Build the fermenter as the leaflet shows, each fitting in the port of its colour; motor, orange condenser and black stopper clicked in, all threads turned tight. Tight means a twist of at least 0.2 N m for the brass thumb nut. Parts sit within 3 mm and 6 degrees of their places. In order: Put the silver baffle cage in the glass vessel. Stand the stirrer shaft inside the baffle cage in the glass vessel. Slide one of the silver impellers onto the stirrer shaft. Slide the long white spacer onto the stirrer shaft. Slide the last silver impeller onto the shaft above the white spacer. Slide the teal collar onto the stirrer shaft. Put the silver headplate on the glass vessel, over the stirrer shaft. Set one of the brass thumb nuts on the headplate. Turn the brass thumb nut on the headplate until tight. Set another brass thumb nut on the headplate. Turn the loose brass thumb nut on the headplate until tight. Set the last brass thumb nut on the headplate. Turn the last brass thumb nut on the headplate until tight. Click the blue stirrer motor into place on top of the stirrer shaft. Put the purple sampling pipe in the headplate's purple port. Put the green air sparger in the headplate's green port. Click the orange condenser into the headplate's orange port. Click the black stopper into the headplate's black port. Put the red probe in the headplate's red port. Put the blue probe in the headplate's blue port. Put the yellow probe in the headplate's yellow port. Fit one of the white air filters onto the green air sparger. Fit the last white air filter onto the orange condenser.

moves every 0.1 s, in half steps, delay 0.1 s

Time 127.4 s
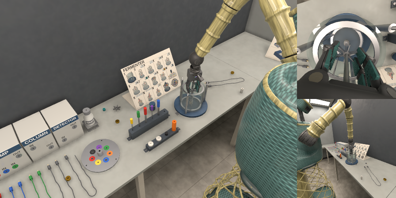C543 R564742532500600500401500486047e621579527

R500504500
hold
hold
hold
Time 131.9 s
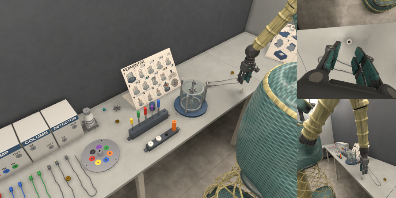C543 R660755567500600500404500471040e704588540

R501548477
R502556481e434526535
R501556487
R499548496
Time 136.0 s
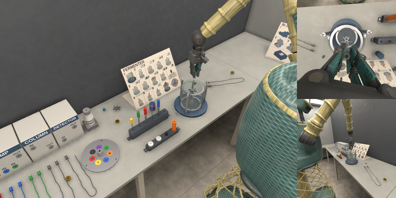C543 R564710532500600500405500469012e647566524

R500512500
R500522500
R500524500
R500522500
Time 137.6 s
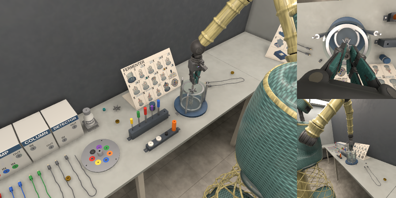C543 R565726532500600500405500469012e637573528

R500560498e452528506
R500554500e458526505
R502546500e466522503
R500532500e474516502
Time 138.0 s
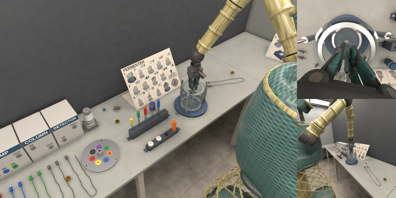C543 R564738532500600500405500469012e627579530

R500520500500500500512e484510501
R500510500e492504502
Re498502500
hold
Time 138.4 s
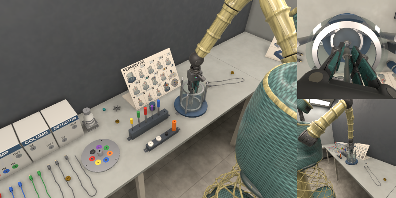C543 R565743532500600500405500469025e623581531

hold
hold
hold
R500476500
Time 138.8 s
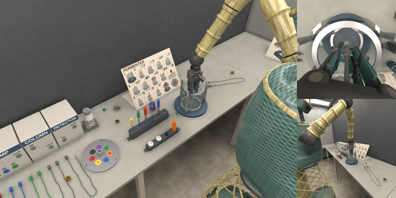C543 R564743532500600500405500469024e624581531

R500450500
R502422498
R502406498e571456488
R500400498e575458488
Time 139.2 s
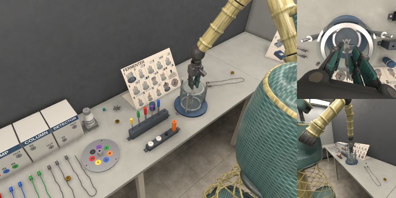C543 R565730532500600500405500469024e631576529

R500406500e568462485
R498426500e552472486
R498450500e535484490
R498474500e518492496
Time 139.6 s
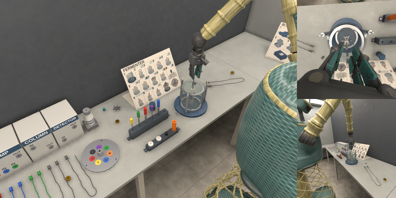C543 R565712532500600500405500468024e645567525

Re506498499
hold
hold
R500500498 B500500501
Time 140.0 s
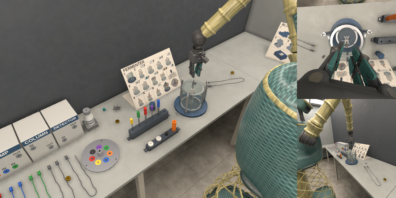C543 R564710532500600500405500468024e648566524

B498500508
B496500521
B493500535
R497500497 B491500547
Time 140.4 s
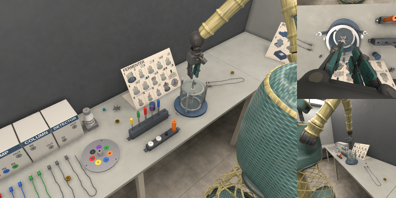C543 R560710528500600500407500464024e644566524

R497500497 B489499558
R497498497 B487499566
B486499570
B486499572
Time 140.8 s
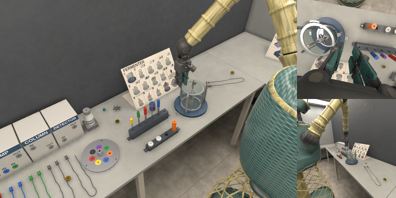C543 R539710507500600500415500448024e625566519

B486499570
B486499565
B488499557
B491500547
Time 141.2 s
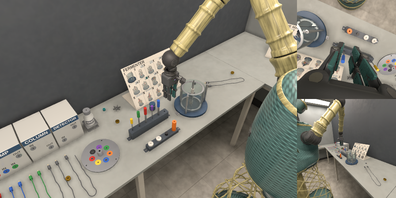C543 R521710479500600500427500431024e602566509

B493500535
R500502502 B496500522
R503500503
hold
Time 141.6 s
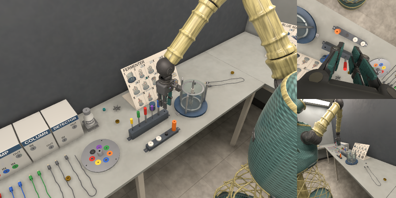C543 R515710466500600500434500425024e591566502

hold
hold
hold
R484506510500500500540
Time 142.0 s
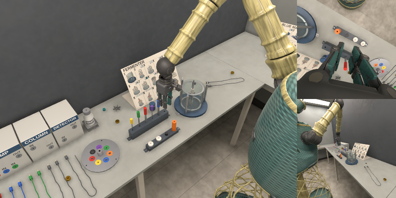C543 R516710467500600500434500425024e591566502

R465516526500500500540
R445524541500500500540
R433530549500500500525e463546527
R426532553e457554530
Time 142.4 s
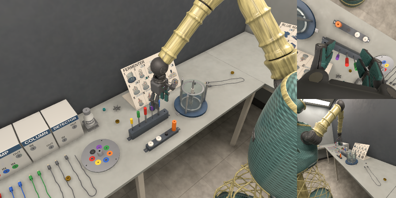C543 R507714474500600500434500425070e587571504

R422534556e457556526
R421536558e456556522
R421538558e455560520
R420540556e454562516
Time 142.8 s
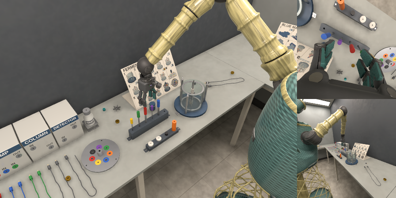C543 R490722487501600499434500425070e577583511

R424544556e455564512
R426548553e455566510
R425550551e455570510
R425552551e454574506
